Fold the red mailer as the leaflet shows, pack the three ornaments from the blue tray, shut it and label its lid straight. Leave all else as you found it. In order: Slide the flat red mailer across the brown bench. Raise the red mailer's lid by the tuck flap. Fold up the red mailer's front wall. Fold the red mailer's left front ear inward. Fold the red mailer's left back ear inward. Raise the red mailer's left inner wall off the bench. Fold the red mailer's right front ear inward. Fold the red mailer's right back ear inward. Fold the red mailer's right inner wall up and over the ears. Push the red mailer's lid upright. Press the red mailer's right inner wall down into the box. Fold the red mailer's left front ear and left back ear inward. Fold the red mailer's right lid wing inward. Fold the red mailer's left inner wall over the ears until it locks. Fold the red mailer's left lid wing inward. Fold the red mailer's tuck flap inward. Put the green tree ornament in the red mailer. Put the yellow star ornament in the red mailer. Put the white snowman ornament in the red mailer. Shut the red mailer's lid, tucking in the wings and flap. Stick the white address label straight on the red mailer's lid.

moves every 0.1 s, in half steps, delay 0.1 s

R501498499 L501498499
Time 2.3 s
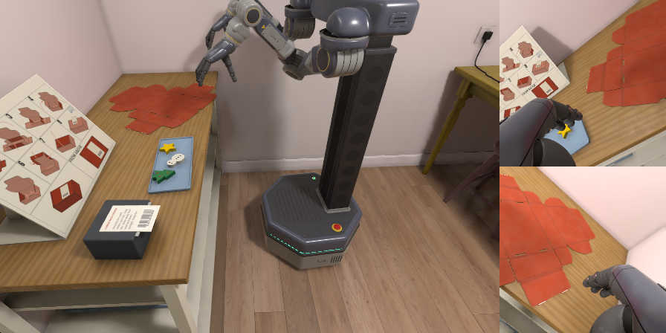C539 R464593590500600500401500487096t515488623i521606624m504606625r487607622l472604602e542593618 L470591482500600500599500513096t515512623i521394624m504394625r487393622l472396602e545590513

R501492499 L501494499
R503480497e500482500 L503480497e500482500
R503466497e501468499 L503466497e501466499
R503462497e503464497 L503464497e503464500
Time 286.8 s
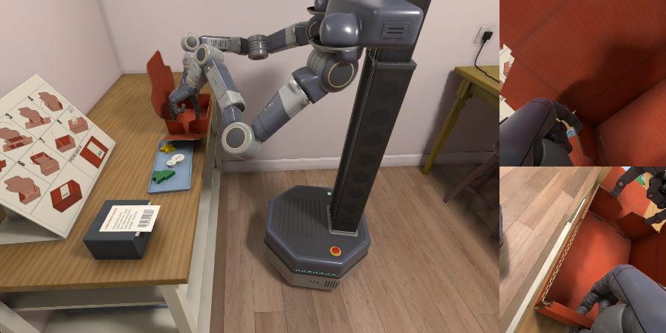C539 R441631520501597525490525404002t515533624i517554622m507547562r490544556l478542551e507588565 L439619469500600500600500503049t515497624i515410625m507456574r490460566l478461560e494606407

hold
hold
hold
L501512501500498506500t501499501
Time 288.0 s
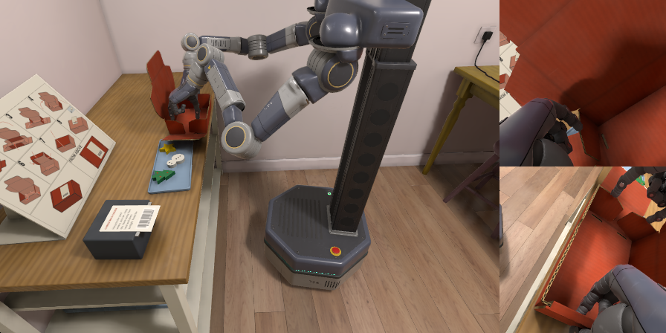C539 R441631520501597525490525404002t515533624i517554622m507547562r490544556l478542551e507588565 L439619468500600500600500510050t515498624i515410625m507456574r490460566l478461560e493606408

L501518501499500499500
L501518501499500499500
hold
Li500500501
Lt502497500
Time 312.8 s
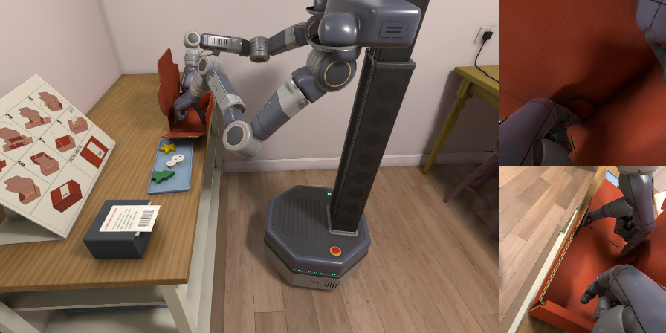C539 R442629523503599515489515402033t515514624i515579625m506544575r490540567l479539560e510591567 L439632480502600499600498500068t514510623i515398625m507456574r490460566l478461560e495609413

L501510501t502500500
R500496500 L501508501t502499500
R501484501 L501508501t502497501i501493498
R503464500 L503508500
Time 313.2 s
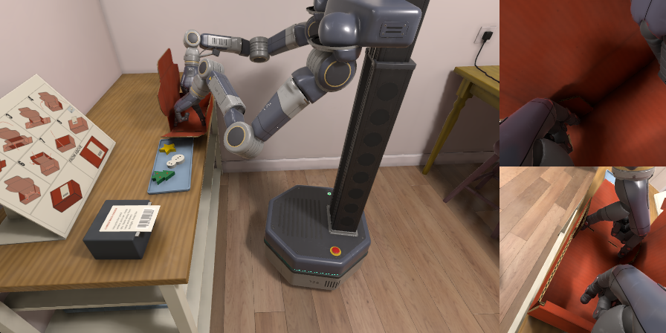C539 R442628523503599515489515402032t515515624i515579625m506544575r490540566l479539560e509590567 L439634480502600499600498500066t515508623i515398625m507456574r490460566l478461560e495610413

R501448501 L503510500t501497500
R501438504e489464505 L501514499t501498500i501497499
R501444510496506498500 L501518499i500499499
R500464520490514496500 L501522499t500498501i500499500
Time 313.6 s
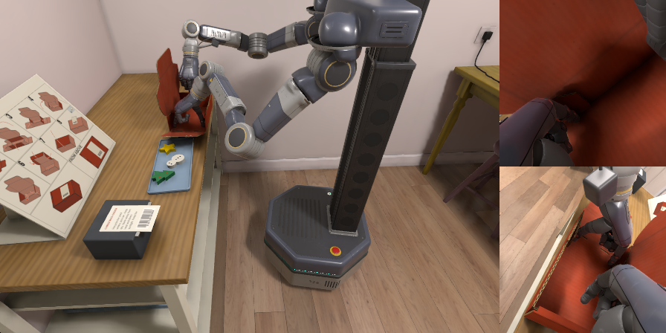C539 R442616524502599515488515402032t515515624i515579625m506544575r490540566l479539560e508584569 L439635481501600499600499500065t516506624i516395624m507456574r490460566l478461560e496611413

R498482530485520493500 L503524500i500499500
R498494535480524491500 Lt500497501i500500501
R498500538479528490500 Lt500498500
R498500538478530488500 Li501501500
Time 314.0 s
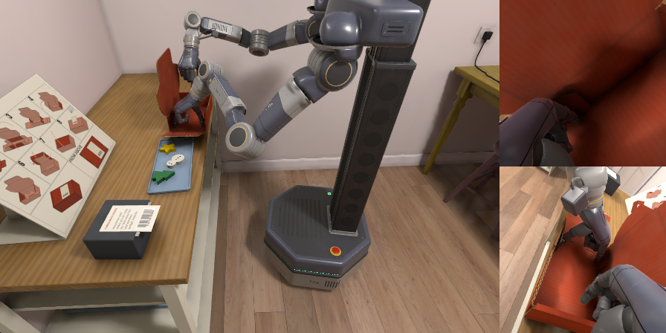C539 R442613530510600501473503404032t515515624i515579625m506544575r490540566l479539560e511586572 L439635481501600500600499500065t515506624i515396624m507456574r490460566l478461560e496611414

R498500538478528491500
R499500537478528491500 Li501502501
R499500537479528490500
R499500537479528490500 Li501503501
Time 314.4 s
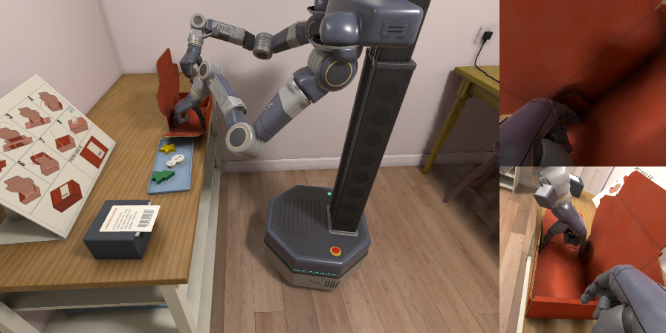C539 R442613538515597481452490413032t515515624i515579625m506544575r490540566l479539560e516591575 L439635481501600500600499500065t515506624i515396624m507456574r490460566l478461560e496611414

R499500534478528491500 Li501504501
R499500534478528491500e525514515
R495500530479528490500 Li502505502
R487500521479530490500 Li502507502
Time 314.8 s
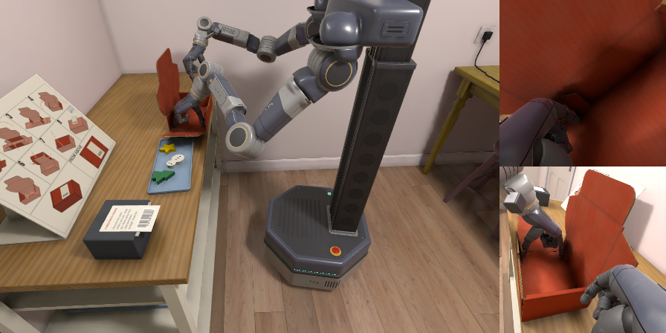C539 R441612545516591461433481428032t515515624i515579625m506544575r490540566l479539560e521594578 L439635481501600500600499500065t515506624i515396624m507456574r490460566l478461560e496611413

R477502508479528490500 Li502509502
R469504499479528490500 Li502510502
R463504494478528491500 L506524497i502511503
R462504492479528492500 Lt501497500i501512503
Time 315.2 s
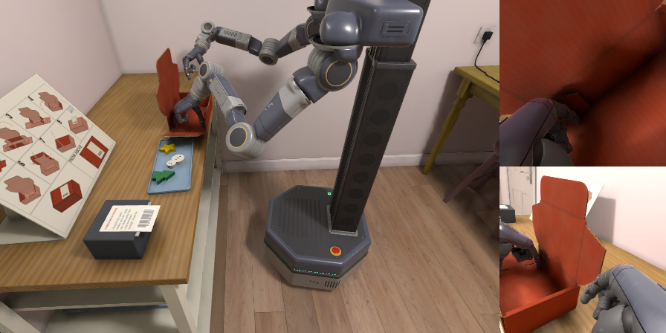C539 R436613546513581443418477448032t515515624i515579625m506544575r490540566l479539560e522597576 L438635481501600500600499500066t515507623i515397624m507456574r490460566l478461560e496611413

R462502492480530491500 Li501514504
R462502492479530490500 Li501515504
R466504488480526491500 Lt501496501i501515503
R471502478485520495500
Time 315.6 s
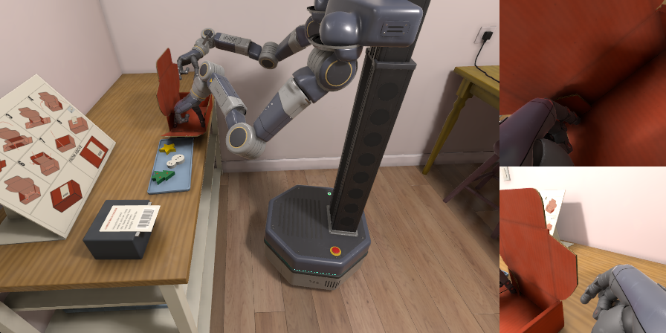C539 R427613544504570429407477472032t515515624i515579625m506544575r490540566l479539560e522601573 L438635481500600500600500500065t515508623i515399625m507456574r490460566l478461560e496611413

R481502468489514497500
R492504460
R509504463e514518497
R527502474 Lt502496501
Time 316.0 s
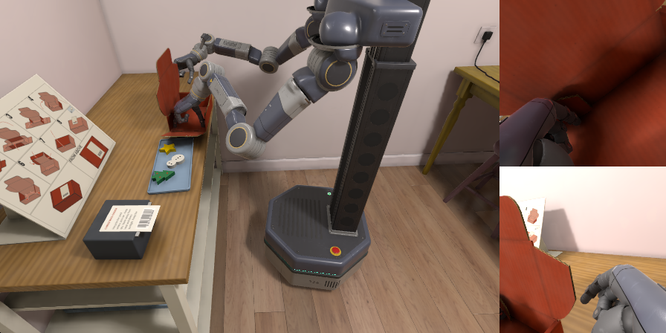C539 R424613537500565424404477481032t515515624i515579625m506544575r490540566l479539560e523605571 L438635481500600500600500500066t515508623i515399625m507456574r490460566l478461560e496611413

R541502485
R548502490
R550504485
R549506476i500496500
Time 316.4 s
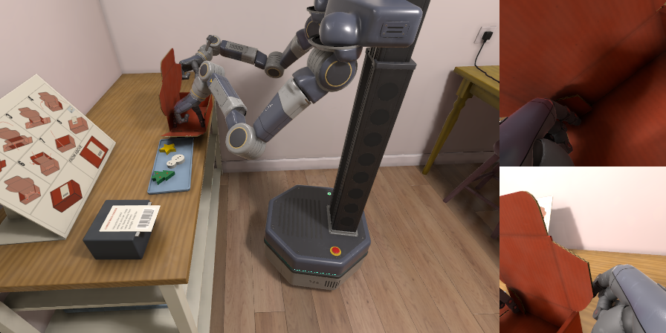C539 R433614534499565424404477482034t515515624i514583625m506544575r490540566l479539560e532612571 L438635481500600500600500500066t515508623i515399625m507456574r490460566l478461560e496611413

R540506464i501494500
R531506454i502492500
R518504447i503491500e510512490
R503500445i502493500e497504494
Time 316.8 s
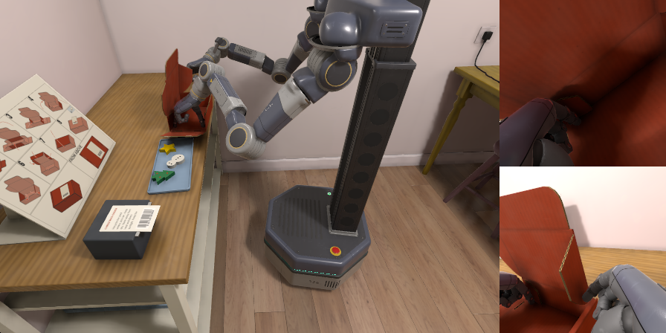C539 R440615527499565424404477482032t515515624i514579625m506544575r490540566l479539560e538617569 L438635481500600500600500500066t515508623i515399625m507456574r490460566l478461560e496611413

R492498455
R491498467i500501500
R497498489i500502501
R505500509i500503501
